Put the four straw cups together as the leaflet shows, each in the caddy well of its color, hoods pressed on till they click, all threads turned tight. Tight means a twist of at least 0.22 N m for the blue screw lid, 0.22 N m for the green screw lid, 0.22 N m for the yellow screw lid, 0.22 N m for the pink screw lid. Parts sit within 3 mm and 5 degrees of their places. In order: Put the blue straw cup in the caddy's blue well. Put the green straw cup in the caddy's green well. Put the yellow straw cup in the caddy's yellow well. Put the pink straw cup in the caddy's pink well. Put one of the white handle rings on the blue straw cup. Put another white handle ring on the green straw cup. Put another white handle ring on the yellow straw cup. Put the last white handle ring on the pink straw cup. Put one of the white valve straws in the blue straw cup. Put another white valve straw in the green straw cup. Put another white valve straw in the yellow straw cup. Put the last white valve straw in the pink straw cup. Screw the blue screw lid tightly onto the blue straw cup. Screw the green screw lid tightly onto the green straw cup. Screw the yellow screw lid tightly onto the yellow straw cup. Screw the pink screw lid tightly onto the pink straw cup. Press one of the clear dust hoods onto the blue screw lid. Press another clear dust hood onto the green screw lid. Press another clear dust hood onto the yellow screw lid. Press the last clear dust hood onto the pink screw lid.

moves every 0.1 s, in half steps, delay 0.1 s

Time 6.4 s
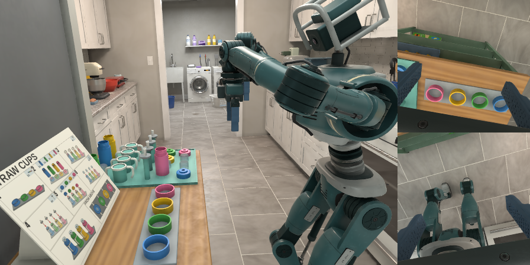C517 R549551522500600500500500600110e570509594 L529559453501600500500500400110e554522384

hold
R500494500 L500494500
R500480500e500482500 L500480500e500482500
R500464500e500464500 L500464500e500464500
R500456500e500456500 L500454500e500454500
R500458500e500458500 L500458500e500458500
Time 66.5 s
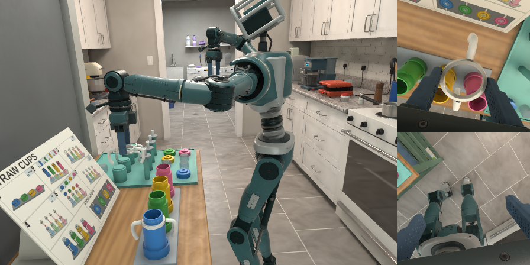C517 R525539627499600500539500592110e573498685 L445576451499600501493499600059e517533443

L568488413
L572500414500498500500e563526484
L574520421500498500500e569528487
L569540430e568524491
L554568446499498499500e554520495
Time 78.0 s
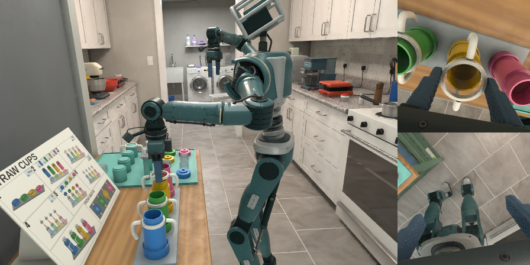C517 R525539627499600500539500592110e573498685 L469597446500600501491499600059e544546437

L500504500500498500500
L501508501
L501512501501498499500
L499512501
L497512500
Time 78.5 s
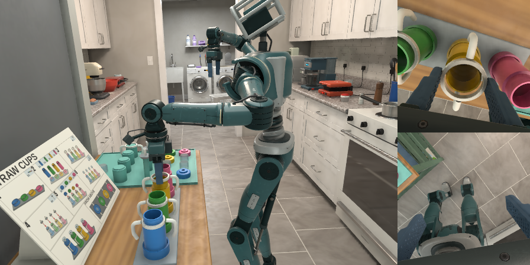C517 R525539627499600500539500592110e573498685 L470599446500600502490499599059e545546437

L500512500
L500510500
L500510500
L500512500
L500512500
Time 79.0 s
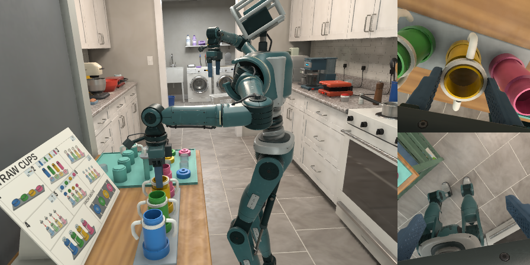C517 R525539627499600500539500592110e573498685 L469602446500600502490498599059e544546437

L500510500
L500510500
L500512500
L500510500e501508501
hold
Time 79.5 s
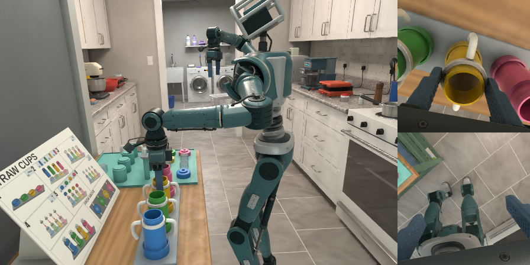C517 R525539627499600500539500592110e573498685 L470605446500600502490498599059e544546437

hold
hold
hold
hold
hold
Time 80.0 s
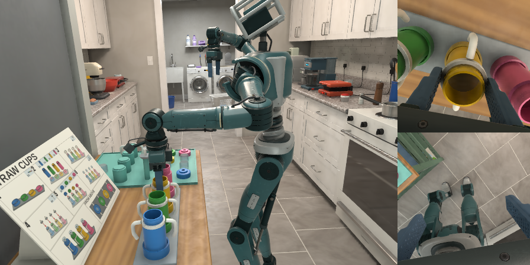C517 R525540627499600500539500592110e573498685 L469606446500600502490498599059e544547437

L501502501
hold
L500502500500500500500
L500502500
L500502500500500500513
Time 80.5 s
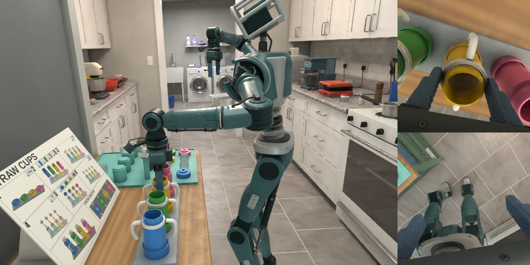C517 R525540627499600500539500592110e573498685 L470606446500600501490499599059e544547437

hold
hold
hold
hold
hold
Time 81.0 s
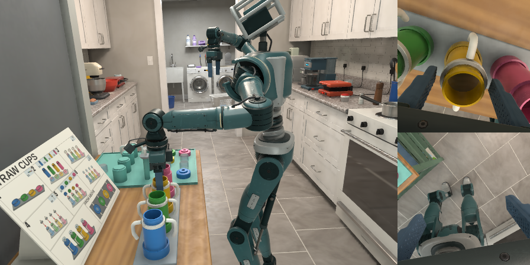C517 R525539627499600500539500592110e573498685 L470606446500600501490499599072e544547437

L500468500
L496438504
L477434525
L453450549e443484503
L434476570500502500500e423478508
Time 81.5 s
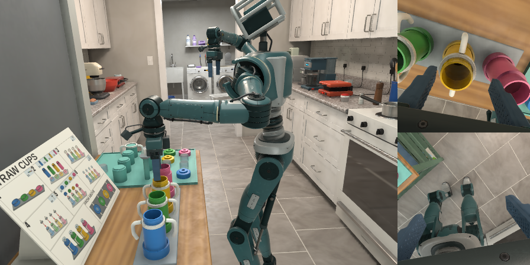C517 R525539627499600500539500592110e573498685 L468596448499600501490499599072e542545437

L429498579e416468513
L431510586500502500500e413460518
L434512588
L435510590
L438512592500502500500
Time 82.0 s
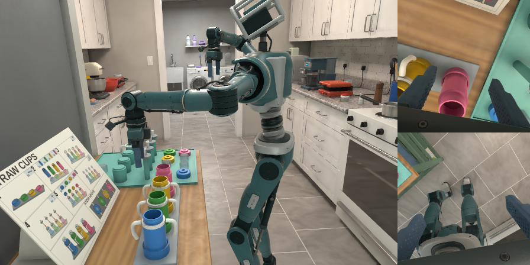C517 R525539627499600500539500592110e573498685 L449595472501600501491499600072e520536442

L441512595
L445510596501502501500e421468555
L450510597e428468559
L453508600500502503500
L457510601
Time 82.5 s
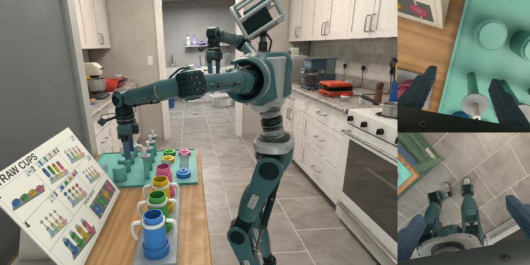C517 R525540627499600500539500592110e573498685 L434598497501600501492499600072e497527456

L460510604501502501500
L464510605
L467510605500502500500
L471510606
L476512607500502500500
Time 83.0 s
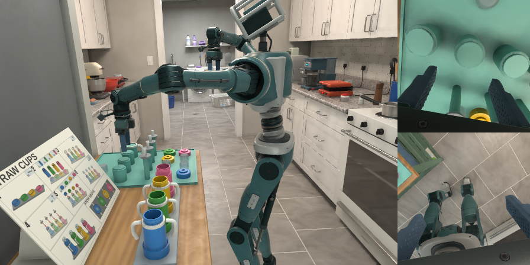C517 R525539627499600500539500592110e573498685 L424601525501600501494499600072e481525476

L480512609501502501500
L483510608
L487510610500502503500
L490512607
L493518588500502500500
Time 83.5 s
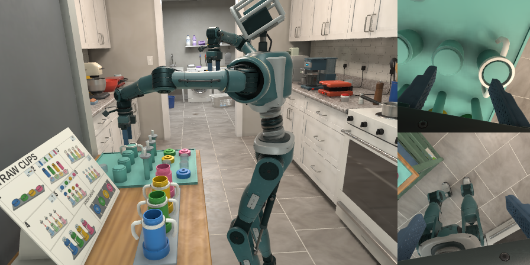C517 R525539627499600500539500592110e573498685 L419604555500600501496499600072e472528501

L496522564
L499518531
L499506510
hold
hold
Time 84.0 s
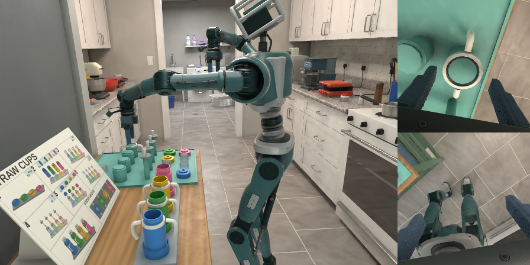C517 R525539627499600500539500592110e573498685 L419607566500600501496499600072e471532516

hold
hold
hold
L499498499
hold
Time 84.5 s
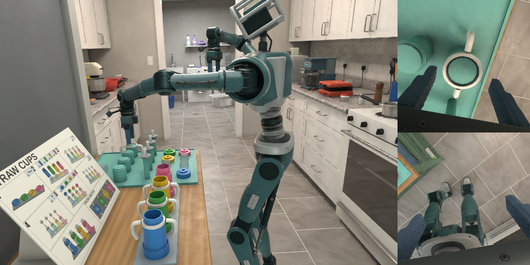C517 R525539627499600500539500592110e573498685 L419607566500600501496499600072e471532515

hold
hold
L501510499
L501522499
L501528499
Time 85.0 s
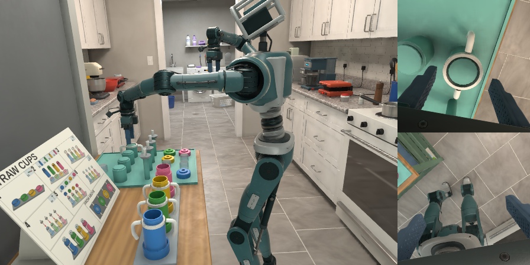C517 R525539627499600500539500592110e573498685 L419608566500600501496499600072e471533515

L500528500
L500524500
L500516500
L500508500
hold
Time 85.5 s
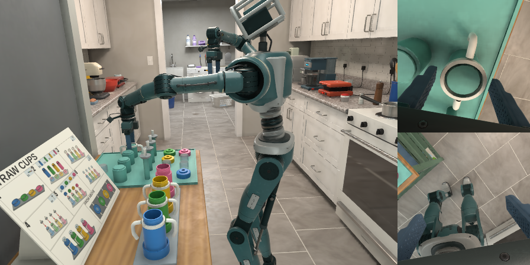C517 R525539627499600500539500592110e573498685 L419614566500600501496499600072e471536516

hold
hold
L500500500500500500472
hold
hold
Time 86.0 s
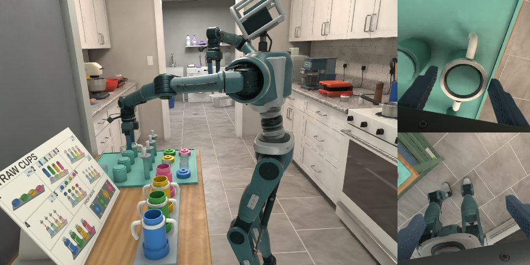C517 R525539627499600500539500592110e573498685 L419614566500600501496499600070e471536517

hold
hold
hold
hold
hold
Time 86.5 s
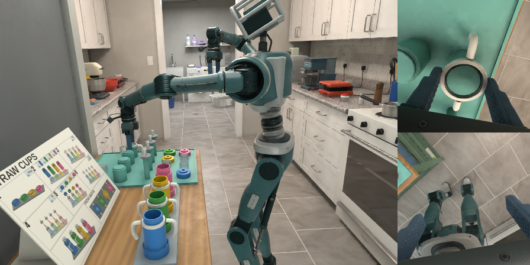C517 R525539627499600500539500592110e573498685 L419614566500600501496499600059e471536517

L500468500e498476496
L500436500e501458487
L501408496e499446483
L505400491
L513400474
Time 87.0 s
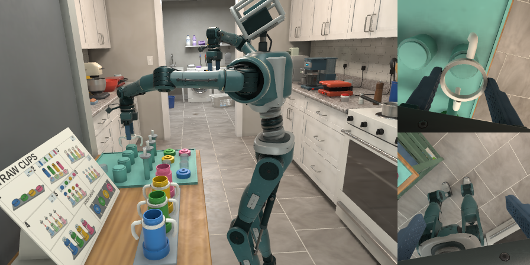C517 R525539627499600500539500592110e573498685 L419600565500600501496499600059e471529514

L523408456
L534426436500498500500
L541446422
L548464411
L551478408500498497500
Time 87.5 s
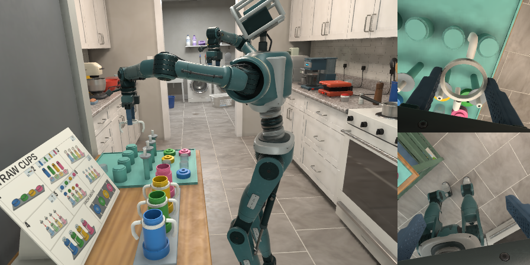C517 R525540627499600500539501592110e573498685 L427580550499600501496499600059e475516495

L552488404
L550496403
L550502403499498499500
L552504404
L553504403499498499500
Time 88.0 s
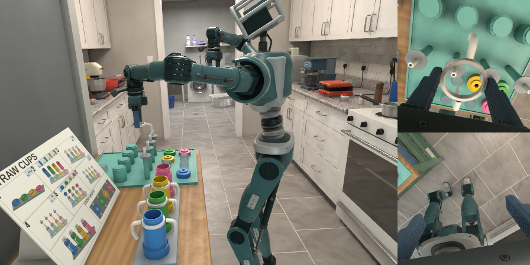C517 R525539627499600500539501592110e573498685 L439578527500600501494499600059e487517469

L552502404
L550502403
L550504403500498497500
L552508404
L552512404499498499500
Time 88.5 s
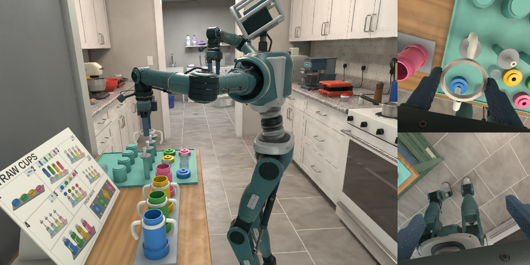C517 R525539627499600500539501592110e573498685 L454578499500600501493499600059e507528448

L551520405e587564463
L549530407499498499500
L545548417
L540564426499498499500
L526570451e554532495
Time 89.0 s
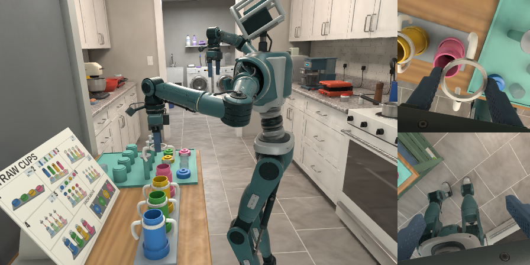C517 R525539627499600500539500592110e573498685 L467587475500600501491499600059e530544439

L513562474e531520498
L502536491
L501514499
hold
hold
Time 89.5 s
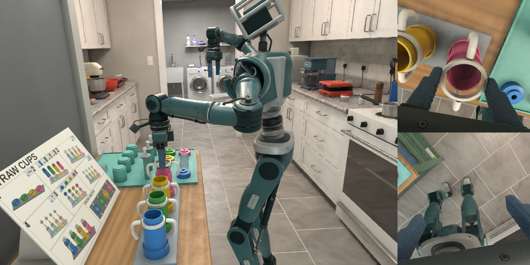C517 R525539627499600500539500592110e573498685 L470597470501600501491499600059e538548438

L500500500
L500504500
L500510500
L500512500
L500512500
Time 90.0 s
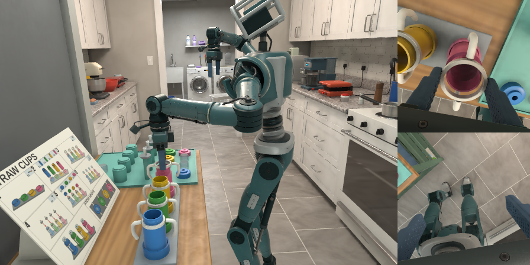C517 R525540627499600500539500592110e573498685 L470599470501600501491499600059e538548438

L500510500
L500510500
L500512500
L500512500
L500512500
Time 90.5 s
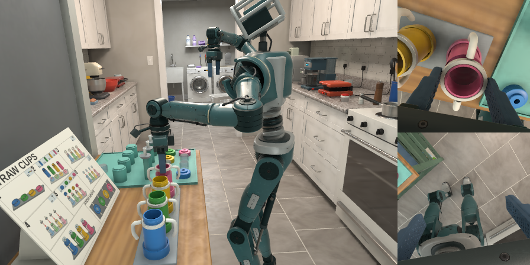C517 R525539627499600500539500592110e573498685 L470602470501600501491499600059e538548438

L500512500
L499512499
L499510499
L500510500
L500508500
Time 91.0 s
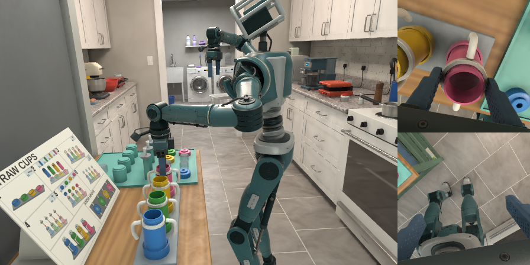C517 R525539627499600500539500592110e573498685 L470605470501600501491499600059e538547438

hold
hold
L500500500500500500513
hold
hold
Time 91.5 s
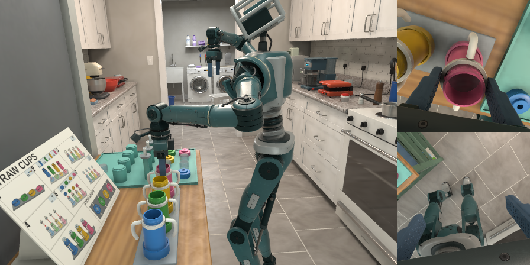C517 R525540627499600500539500592110e573498685 L470606470500600501491499600064e538547438

hold
hold
hold
L500468500e501506501
L496438507e493504502
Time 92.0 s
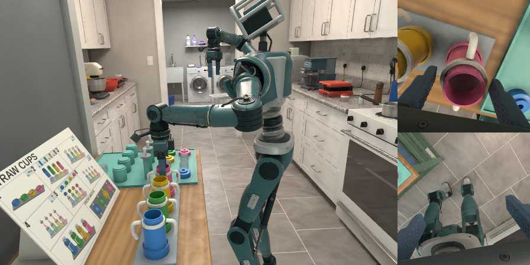C517 R525539627499600500539500592110e573498685 L470605470501600501491499600072e538547438

L479434532
L462444560
L447462579
L442478588
L439488591
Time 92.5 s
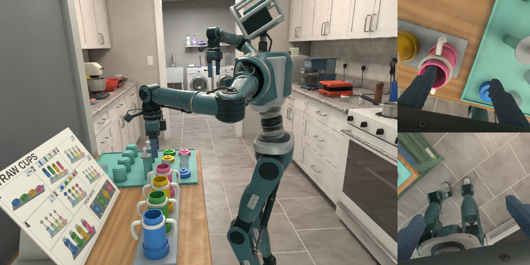C517 R525540627499600500539500592110e573498685 L461591484501600500491500600072e525541440

L442490591501500501500
L451494577
L462500560
L479502532
L492502509
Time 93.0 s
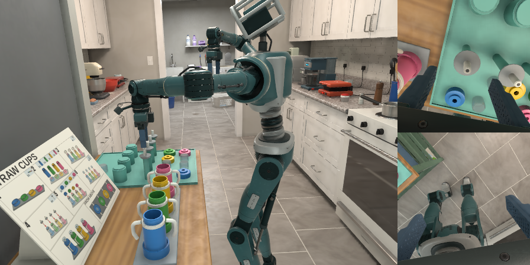C517 R525540627499600500539500592110e573498685 L448589503501600500491500600072e503527451

hold
hold
L500514500501500501460
L500530500501500501460
L501540499500498500462
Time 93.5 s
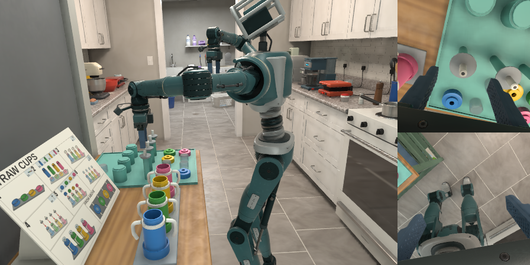C517 R525539627499600500539500592110e573498685 L448592504500600501491499600064e502526452

L501540499
L500534500
L500524500
L500512500
hold
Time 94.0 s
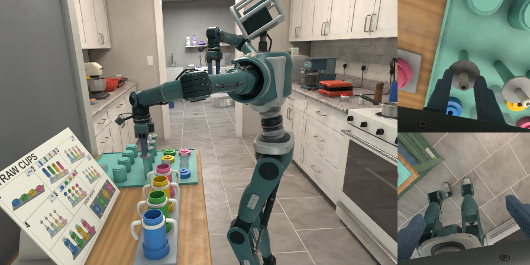C517 R525539627499600500539500592110e573498685 L448600504500600501490499599030e501528452

hold
hold
L500500500500502500470
hold
L500500500500500500500
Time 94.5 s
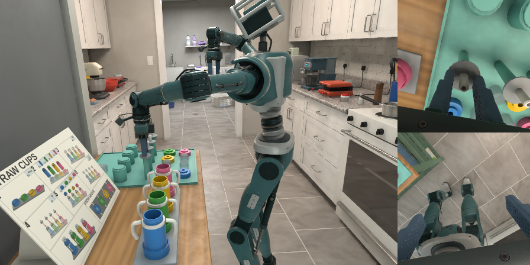C517 R525539627499600500539500592110e573498685 L448600504500600501490499600022e501528452

hold
hold
hold
hold
hold
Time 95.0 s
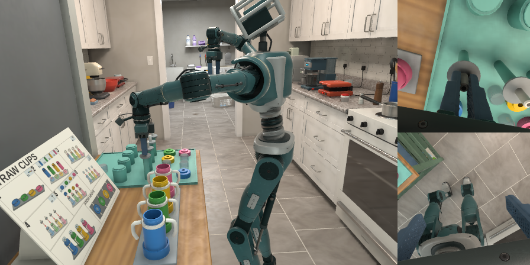C517 R525539627499600500539500592110e573498685 L448600504500600501490499600011e501528452

L500468500
L500434500
L500408500
L500396500
L500390500
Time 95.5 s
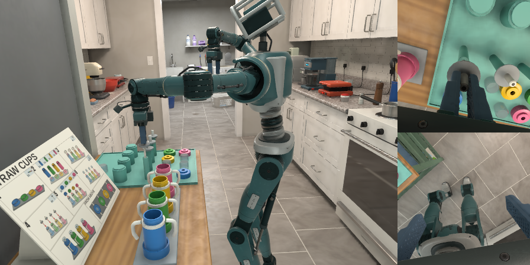C517 R525539627499600500539500592110e573498685 L448585504500600501490499600011e503527451

L503394494
L508414467
L515440433
L521470406
L523490394
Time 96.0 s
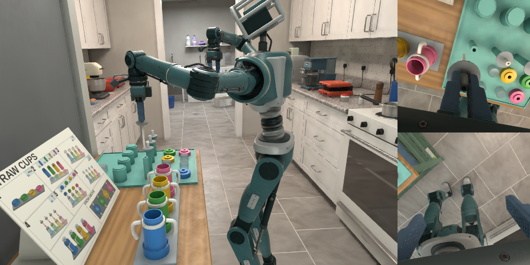C517 R525540628499600500539500592110e573498685 L450563494500600501491499600011e506526449

L523500391
L523502391
L524502393
L526502391
L526500391
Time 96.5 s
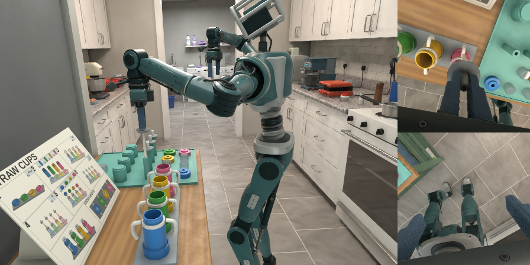C517 R525539627499600500539501592110e573498685 L456562465499600502491498600011e521536441

L523500391e536514490
L523500391e536500490
L523500391e532496491
L524500393e528492493
L523500391e522480493
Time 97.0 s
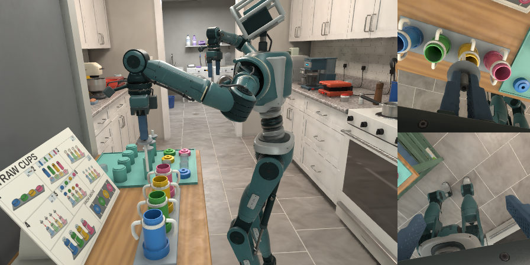C517 R525540627499600500539500592110e573498685 L462562439499600502491498600011e530539438

L523500391e517470494
L523502391e510470495
Re499500499 L522502393e501468499
L519510399e489472503
L513542423
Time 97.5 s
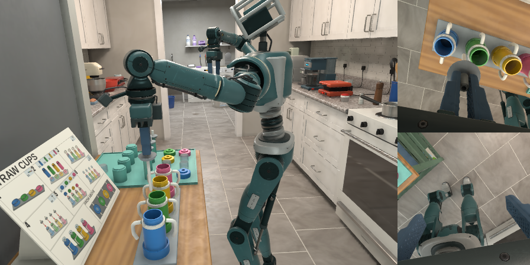C517 R525539627499600500539500592110e573498685 L469563407499600502491498600011e534533437

L507576450
L503600473
L501604490
L500592500499500501500
L499570501
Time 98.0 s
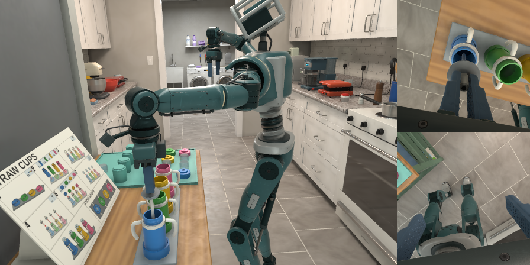C517 R525539627499600500539500592110e573498685 L471585398499600501490499600011e534532437

L500540500
hold
hold
hold
L500500500
